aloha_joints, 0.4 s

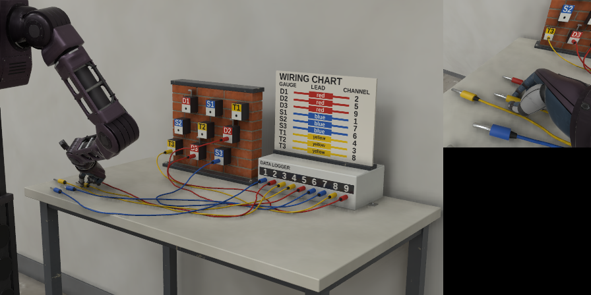R joints 7 37 -62 103 -23 -44 117, 378 -53 12, 20 54 -82, 94 -34 0, 3, tips 13 27 104, 13 48 105, 6 37 56, -8 34 51, -18 33 46. Torso joints 815. Base. Camera -1294 -1157 561, 91 35 -22, 36 -93 0
[0.122, 0.644, -1.087, 1.804, -0.406, -0.766, 2.044, 0.04, 0.013, 0.027, 0.104, 0.013, 0.048, 0.105, 0.006, 0.037, 0.056, -0.008, 0.034, 0.051, -0.018, 0.033, 0.046, 0.815, 0.000, 0.000, 0.000]

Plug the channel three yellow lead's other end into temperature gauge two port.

[0.136, 0.676, -1.082, 1.879, -0.346, -0.823, 2.047, 0.00, 0.014, 0.040, 0.100, 0.015, 0.036, 0.101, 0.006, 0.037, 0.054, -0.008, 0.034, 0.049, -0.018, 0.034, 0.043, 0.815, 0.000, 0.000, 0.000]
